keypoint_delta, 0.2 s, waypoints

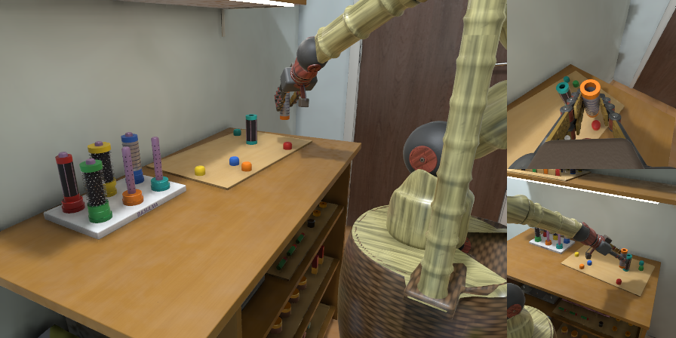R 99 225 1194, -18 58 80, 98 0 22, 30. Camera 390, 0 36 93, 100 1 0

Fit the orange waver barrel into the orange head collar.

R481479455494497496471497498
